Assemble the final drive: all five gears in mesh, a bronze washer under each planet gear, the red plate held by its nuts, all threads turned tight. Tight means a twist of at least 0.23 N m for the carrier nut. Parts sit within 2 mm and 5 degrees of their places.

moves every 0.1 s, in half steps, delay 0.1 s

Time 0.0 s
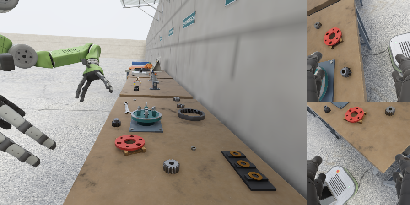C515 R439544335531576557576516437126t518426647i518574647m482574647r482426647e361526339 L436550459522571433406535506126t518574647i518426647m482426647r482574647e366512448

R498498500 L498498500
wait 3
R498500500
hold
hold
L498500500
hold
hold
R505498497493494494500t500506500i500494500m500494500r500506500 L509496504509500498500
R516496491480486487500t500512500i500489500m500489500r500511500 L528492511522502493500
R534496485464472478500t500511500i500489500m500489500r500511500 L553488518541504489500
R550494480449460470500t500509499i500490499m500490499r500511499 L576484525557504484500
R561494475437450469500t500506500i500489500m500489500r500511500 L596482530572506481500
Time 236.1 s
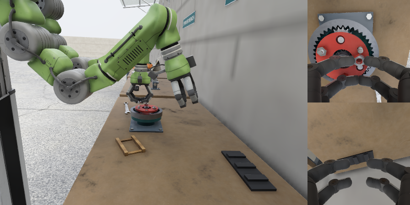C515 R531538388542591500518492598025t518479631i518521630m482520631r482480631e443529388 L487561466500600500400500496012t519515631i518486630m482494630r482506630e415524477

L493500496500478500500
L493502496500478500500
L495502495500478500500
L495502495500480500500
L493502496500480500500
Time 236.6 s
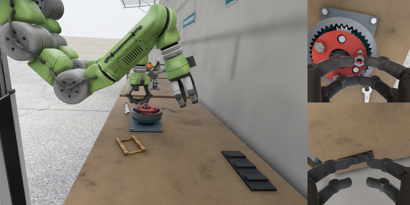C515 R531538388542591500518492598025t518479631i518521630m482520631r482480631e443529388 L486562465500600500403500476012t519515631i518486630m482494630r482506630e414526476

L493502496500480500500
L495502497500480500500
L496504499500486500500
L496506499
L496508501500498500500
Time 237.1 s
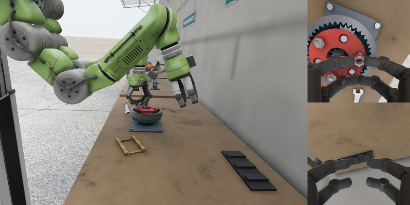C515 R531538388542591500518492598025t518479631i518521630m482520631r482480631e443529388 L485564464499600500408499461012t519515631i518486630m482494630r482506630e414527476

L496510501
L498510502
L498508502
L498504502
Le491482502
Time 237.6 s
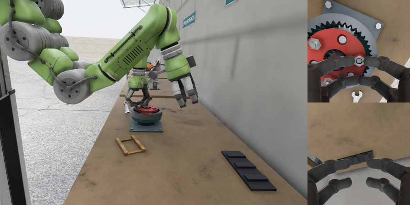C515 R531538388542591500518492598025t518479631i518521630m482520631r482480631e443529388 L485566464499600500408499461012t519515631i518486630m482494630r482506630e413528476

Le491482502
Le491482502
hold
hold
L503500503500546498500t500495497i500508496m500506496r500493496
L512500503502594498500t500492496i500512494m500510494r500490494
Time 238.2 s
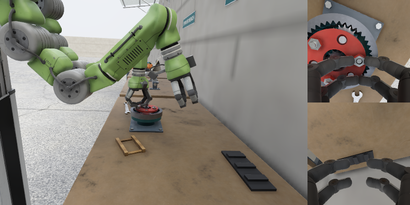C515 R531538388542591500518492598025t518479631i518521630m482520631r482480631e443529388 L485566464499600500407500464012t519514630i518486630m482494630r482506630e413528476

L514500501504616499500i500513493m500511493r500489493
L515500497504616499500t500491495i500514493m500512493
L514500493502616498500
L512498491503616497500
L509498488503616497500
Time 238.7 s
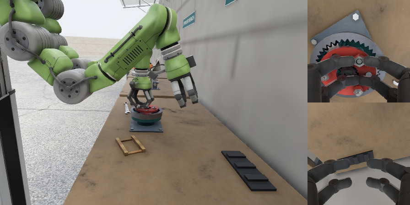C515 R531538388542591500518492598025t518479631i518521630m482520631r482480631e443529388 L490566463502600502422500562011t519514630i518486630m482494630r482506630e415524475

L505498485501616496500
L504500484501618496500
L500500484501618494500
L495498485499616494500
L491498486499616496500
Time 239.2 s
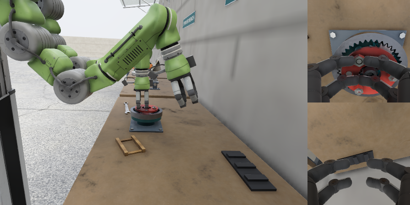C515 R531538388542591500518492598025t518479631i518521630m482520631r482480631e443529388 L491566459507600498517500599011t519514630i518487630m482494630r482506630e413523475

L489500487499616496500
L486498489497616495500
L483498492497616497500
L482500496497616497500
Re502502500 L482500498498616498500e502474502
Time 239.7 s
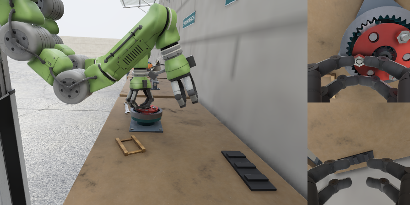C515 R531538388542591500518492598025t518479631i518521630m482520631r482480631e443529388 L488566455502599489597500523011t519514630i518486630m482494630r482506630e412520476

L481500502500616498500
L482500506500616500500
L482500508500616500500
L485500513500618498500
L487500513498618498500
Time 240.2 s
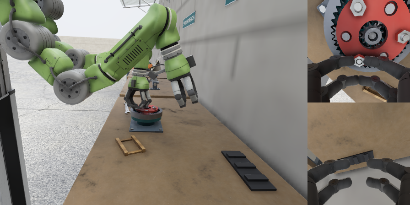C515 R531538388542591500518492598025t518479631i518521630m482520631r482480631e444529388 L484566456493599492575500434011t519514630i518486630m482494630r482506630e412513476

L490500516498618500500
L494500517500618500500t500494497i500510495m500509495r500491495
L498500518500618498500t500498499i500504498m500503498r500497498
L500500516500608500500t500501500i500499500m500499500r500501500
L500500510500570500500t500501500
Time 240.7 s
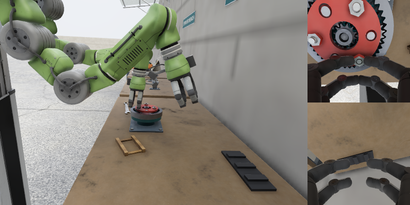C515 R531538388542591500518492598025t518479631i518521630m482520631r482480631e444529388 L482566461490600501478499402012t519515630i518486630m482494630r482506630e413506475

Lt500502500i500499500m500498500r500502500
L498500502t500502500i500498500m500498500r500502500
L498500502500500500500t500506500i500495500m500493500r500507500
Lt500506500i500492500m500488500r500512500
Lt499503500i500495500
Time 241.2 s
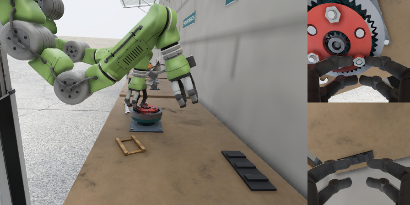C515 R531538388542591500518492598025t518479631i518521630m482520631r482480631e444529388 L483566462491599504458499409024t519521630i518480631m482487630r482513630e413506475

Li500499500
L496498499500494500500
L495496495500458500500t500499500m500498500
L494496488500416500500i500501500
L497496485500392500500
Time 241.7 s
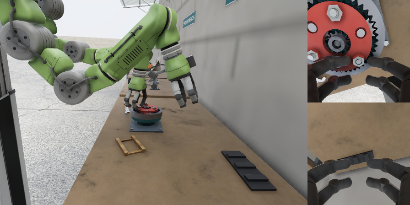C515 R531538388542591500518492598025t518479631i518521630m482520631r482480631e444529388 L482566461490599502478499402026t518521630i518479631m482480630r482520630e413507475

L499498485500386500500
L503498486500386500500
L507498487500386500500
L509498488500386500500
L512498491498388500500
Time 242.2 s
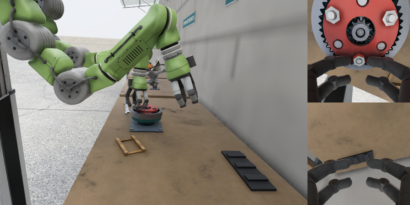C515 R531538388542591500518492598025t518479631i518521630m482520631r482480631e444529388 L484566456493599492573500431025t518520630i518479631m482479630r482520630e412514476

L513498495498388500500
L515498499500386502500
L514498501500386502500
L514498503500386500500
L511500507500386500500
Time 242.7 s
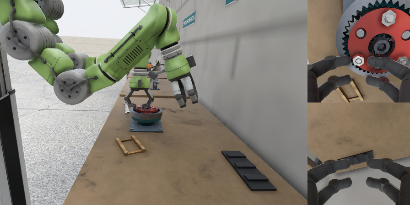C515 R531538388542591500518492598025t518479631i518521630m482520631r482480631e444529388 L488565455503599489596500528025t518520630i518479631m482479630r482520630e412521476

L512498511500386500500
L509498514500386500500
L507498516500386500500
L502500517500386502500
L498500518500386502500
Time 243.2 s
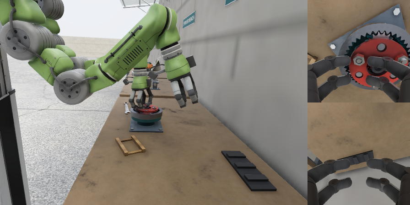C515 R531538388542591500518492598025t518479631i518521630m482520631r482480631e444529388 L491565459510599498515501599025t518520630i518479631m482479630r482520630e412524475

L496498518500386500500
L492498517500386500500
L488498516500388500500
L487498513500386500500
L483500511500386500500
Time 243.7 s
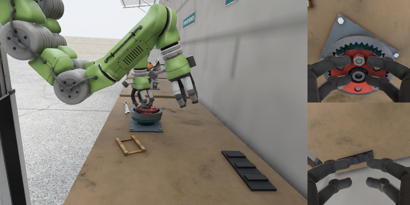C515 R531538388542591500518492598025t518479631i518521630m482520631r482480631e444529388 L490565463508599507429501571025t518520630i518479631m482479630r482520630e413526474

L484500509500386500500t500498500i500502500m500502500r500498500
L482500506500386502500t500495500i500505500m500504500r500496500
Re502502500 L481500502500392502500i500505500m500504500r500496500e508490500
L485500501500428500500t500496500i500505500m500504500r500496500e504492501
L492500500i500505500m500504500r500496500e502498500
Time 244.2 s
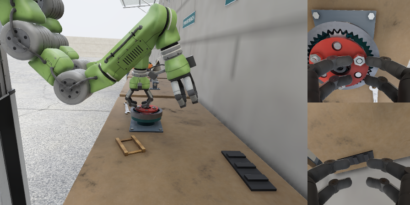C515 R531538388542591500519492598025t518479631i518521630m482520631r482480631e444529388 L486566464498600510402500479016t518516630i518484631m482483630r482517630e415525474

Lt500502500i500501500m500504500r500496500e504500501
Lt500501500i500502499m500501500r500499500
L498498502500506500500t500497498i500506497m500504498r500496498
L504498501500542500500t500493496i500511494m500508495r500492495
L510498500500584500500t500493496i500513493m500510494r500490494
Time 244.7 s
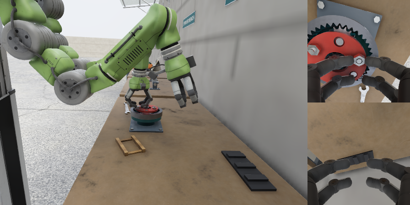C515 R531539388542591500518492598025t518479631i518521630m482520631r482480631e444529388 L486566464498599510402500478013t518515630i518486631m482488629r482512629e415525474

L513498499500608498500t500492497i500514493m500509496r500491496
L513498497498614498500
L512498492498614500500i500514493
L510498490500612498500t500492496
L507500487500612498500
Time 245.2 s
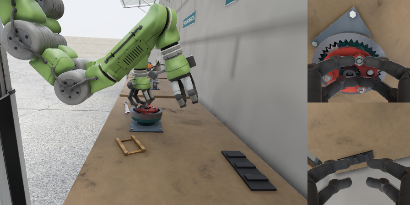C515 R531538388542591500518492598025t518479631i518521630m482520631r482480631e444529388 L490566463507600507428500569011t518514630i518487631m482493627r482506627e413525475

L503500486500614498500t500493496i500512493m500503498r500497498
Re502502500 L501500486500614500500i500511494m500502499r500498499e495488505
Re502504500 L497500485500614500500t500494497m500502500e497484503
L493498484500612498500i500510495m500501500r500499500
L491498486498614498500t500495498
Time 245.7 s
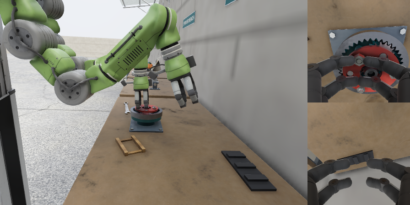C515 R531538388543591500518492598025t518479631i518521630m482520631r482480631e444530388 L491566459510599497523501597011t518514630i518486631m482493627r482506627e411522475

L489498487498614500500
L486500491500614500500m500501500r500499500
L483500492500614498500t500495498i500509496
L482498496500614498500t500496498m500499500r500501500
L482498500500614498500i500508496
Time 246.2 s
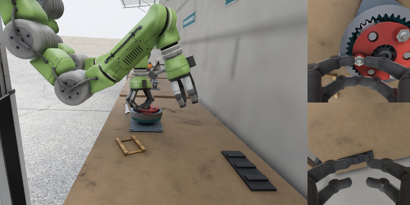C515 R531538388542591500518492598025t518479631i518521630m482520631r482480631e444530388 L488566455502599489598500520012t518514631i518486631m482493628r482507628e412519476

L481500502500614500500
L482500506500614500500m500501500r500499500
L484500509498614500500t500495497i500510494m500502499r500498499
L485498511498614500500i500511494m500503499r500497499
L487498513500614498500m500502499r500498499
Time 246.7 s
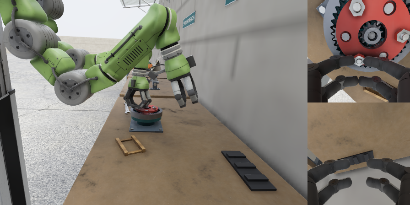C515 R531538388542591500518492598025t518479631i518521630m482520631r482480631e444530388 L484566456493599491574499433012t518514630i518486631m482493628r482507628e413513476

L490498516500614498500
L494500517500612500500t500496498i500508496
L498500518500614500500t500498500i500503499m500501500r500499500
L500498516500610498500t500501500i500499500m500499500r500501500
Re502502500 L500498510500572498500i500499500e498478500
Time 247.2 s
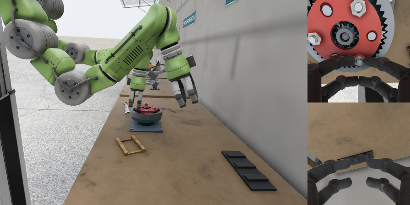C515 R531538388542591500518492598025t518479631i518521630m482520631r482480631e444530388 L482566461490599502471499404013t518515631i518485631m482493628r482507628e413506475

L499500504500528500500t500502500i500498500m500498500r500502500
L498500502t500502500m500497500r500503500
Lt500505499i500495499m500493500r500507500
Lt500505500i500495499m500490502r500510502
Lt500503500i500496499m500491502r500509502
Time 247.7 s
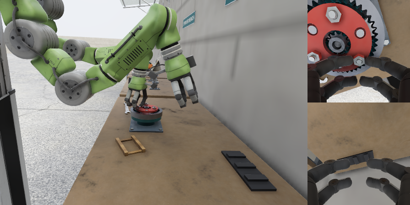C515 R531538388542591500518492598025t518479631i518521630m482520631r482480631e444530388 L483566462490599504460499409021t518519630i518482631m482488628r482512628e413505475

L496498501m500494502r500506502
L495498503t500499500r500504501
Lm500498501r500502501
hold
hold
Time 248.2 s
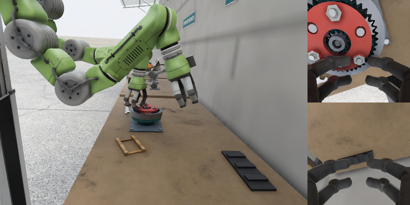C515 R531538388542591500518492598025t518479631i518521630m482520631r482480631e444530388 L482566462490599504460499408025t518520630i518479630m482480630r482520630e412505475

L495498493500452500500
L495496487500402500500
L498496483500378500500
L502498484500376500500
L505500485500376500500
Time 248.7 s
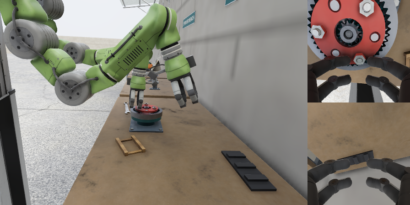C515 R531538388542591500518492598025t518479631i518521630m482520631r482480631e444530388 L482565458491599496537500407025t518520630i518479630m482480630r482520630e412509475

L509498488498378500500
L510498490498378500500
L512500492500378502500
L515500495500378502500
L516498500500378500500
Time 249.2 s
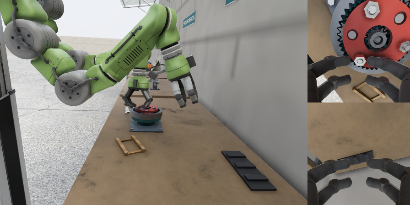C515 R531538388542591500518492598025t518479631i518521630m482520631r482480631e444530388 L487565455500599489600500504025t518520630i518479630m482480630r482520630e412517476

L515498505500376500500
L514498509500376500500
L511498513500376500500
L509500514500378502500
L507500516500378502500
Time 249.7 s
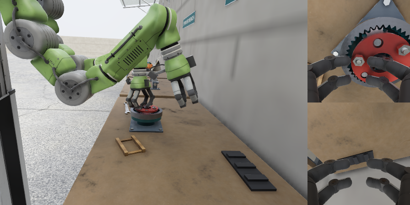C515 R531538388542591500518492598025t518479631i518521630m482520631r482480631e444530388 L491565458509599495540501592025t518520630i518479630m482480630r482520630e411522476

L502500519500378500500
L498498520500378500500
L494498519500376500500
L490498516500376500500
L486500515500378500500
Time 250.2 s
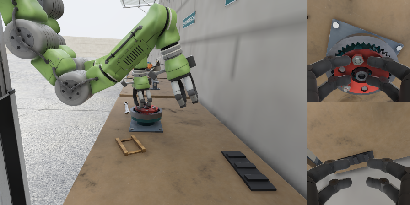C515 R531538388542591500518492598025t518479631i518521630m482520631r482480631e444530388 L490565463509599505443501582025t518520630i518479630m482480630r482520630e412525475

L483500513500378502500
L482500508500378502500t500497500i500503500m500502500r500497500
L480500506500378500500t500495500i500505500m500505500r500495500
L481500502500386500500t500495500
L485500501500428500500i500505500m500505500r500495500
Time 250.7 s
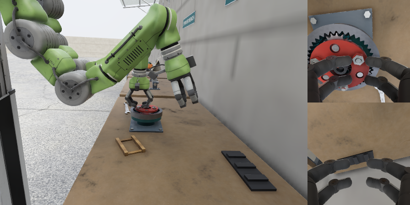C515 R531538388542591500518492598025t518479631i518521630m482520631r482480631e444530388 L485566465498600509402500480016t518515630i518483630m482484630r482516630e414526474

L494498501500474500500t500498500i500505500m500505500r500495500
L498498502500496500500t500498500i500499500
Lt500501499i500502498m500501499r500499499
L498500502500510500500t500498498i500507496m500505497r500495497
Re502502500 L506498501500550500500t500495496i500512494m500509494r500491494e498492502
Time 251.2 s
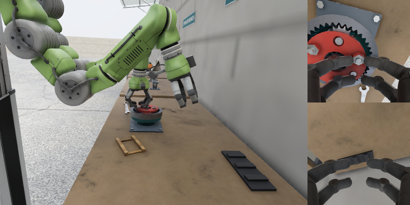C515 R531538388542591500518492598025t518479631i518521630m482520631r482480631e444530388 L485566465498600510403500477014t518515630i518485630m482488629r482511629e414526474

L512498501500594500500t500493496i500512494m500509494r500491494
L513498497500618500500t500492496i500513494m500508496r500492496
L512500494498624498500m500506498r500494498
L510500490498626498500t500492497
L507500487500624498500
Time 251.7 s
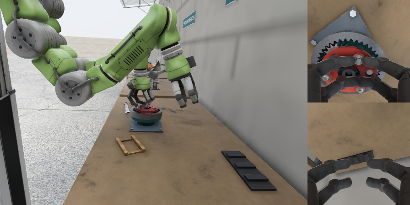C515 R531538388542591500518492598025t518479631i518521630m482520631r482480631e444530388 L490566463507600506428501569011t518513630i518486630m482493627r482506627e412525475

L504500484500622498500t500494497
L500502484500624500500i500512494m500504498r500496498
L496502483500624500500t500496497i500510495m500502499r500498499
L491502484500624498500t501497498i500509496m500501500r500499500
L487502485500624498500i500508496m500500501r500500501
